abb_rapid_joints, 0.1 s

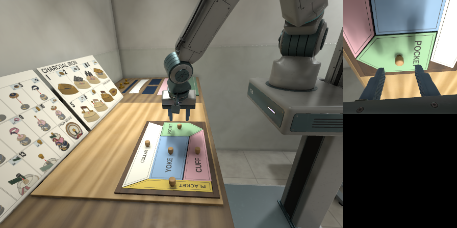R joints -53 49 -36 116 6 31 107, 475 83 77, 2 -43 -90, 100 4 0, 49. Torso joints 586. Base. Camera 443 680 369, 9 -90 -42, -100 -9 -3
MoveAbsJ [-52.8,49.4,-36.3,116.1,6.3,31.1,107.2], vmax, fine, tool0;
g_MoveTo 49.5;
Set_torso [585.6];
Set_base [0.0,0.0,0.0];

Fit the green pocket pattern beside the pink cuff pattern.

MoveAbsJ [-57.2,44.6,-39.5,115.0,4.8,38.0,108.5], vmax, fine, tool0;
Set_base [0.1,0.0,0.0];
